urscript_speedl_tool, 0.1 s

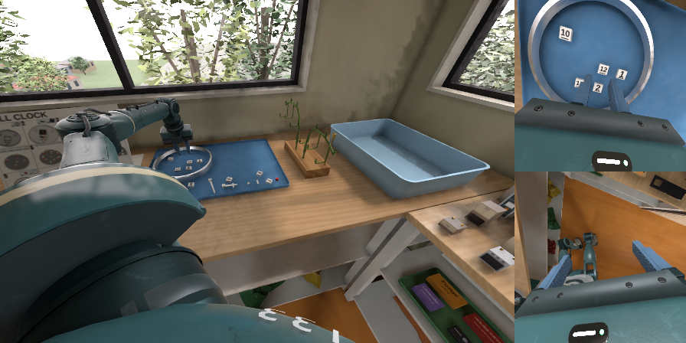R 447 85 -81, 0 100 0, 71 0 -71, 110. L -322 410 665, -3 98 17, 97 -1 26, 30. Base. Head 45 38. Camera 489, 0 62 79, 100 0 0

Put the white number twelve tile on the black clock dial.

speedl(in_tool([0.000, 0.000, 0.000, 0.00, 0.00, 0.00]), a=5) # right
rq_move(0) # right
speedl(in_tool([0.003, 0.017, 0.093, 0.07, 0.02, 0.03]), a=5) # left
rq_move(185) # left
set_base([0.000, 0.000, 0.00])
set_head([0.00, 0.00])
